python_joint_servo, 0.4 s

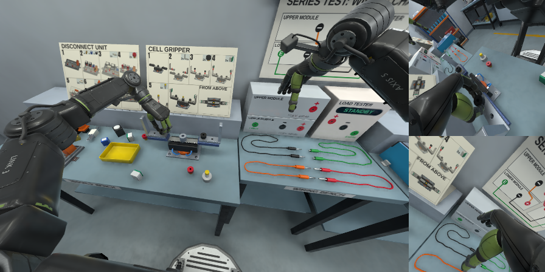R joints 96 41 -64 94 -112 95 -133, 555 -200 302, 0 0 -100, 100 0 0, 96, tips 15 -12 123, 21 106 124, 4 106 125, -13 107 122, -28 104 102. L joints 88 44 -86 59 124 -92 -89, 530 269 122, -1 1 -100, 27 96 1, 19, tips 15 -30 124, 24 -64 125, 6 -64 125, -10 -43 56, -22 -42 51. Torso joints 409. Base. Camera 104 12 532, 71 10 -70, 15 -99 0
right.servo_j([1.683, 0.717, -1.125, 1.638, -1.961, 1.666, -2.329])
right.gripper.move(0.096)
right.move_thumb(0.015, -0.012, 0.123)
right.move_index(0.021, 0.106, 0.124)
right.move_middle(0.004, 0.106, 0.125)
right.move_ring(-0.013, 0.107, 0.122)
right.move_little(-0.028, 0.104, 0.102)
left.servo_j([1.544, 0.761, -1.509, 1.031, 2.172, -1.600, -1.550])
left.gripper.move(0.019)
left.move_thumb(0.015, -0.030, 0.124)
left.move_index(0.024, -0.064, 0.125)
left.move_middle(0.006, -0.064, 0.125)
left.move_ring(-0.010, -0.043, 0.056)
left.move_little(-0.022, -0.042, 0.051)
torso.move(0.409)
base.move(0.000, 0.000, 0.000)

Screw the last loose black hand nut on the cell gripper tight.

right.servo_j([1.686, 0.717, -1.124, 1.642, -1.959, 1.670, -2.326])
left.servo_j([1.551, 0.696, -1.515, 0.933, 2.164, -1.718, -1.716])
left.gripper.move(0.027)
left.move_thumb(0.015, -0.025, 0.124)
left.move_index(0.024, -0.068, 0.126)
left.move_middle(0.007, -0.068, 0.125)
left.move_ring(-0.011, -0.042, 0.056)
left.move_little(-0.021, -0.041, 0.051)
